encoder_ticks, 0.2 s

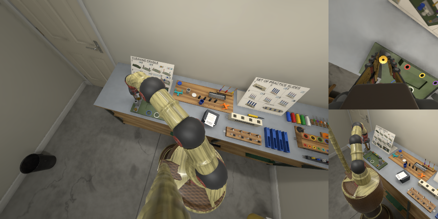R joints -56 53 26 56 0 45 21, 448 611 75, 1 0 -100, 58 -81 0, 25. Torso joints 409. Base. Camera 33 220 1015, 37 12 -92, 31 -95 0
1414,2651,2339,2684,2044,2557,2282,25,409,0,0,2048

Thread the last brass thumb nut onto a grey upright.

1415,2651,2339,2684,2044,2557,2281,17,409,0,0,2048
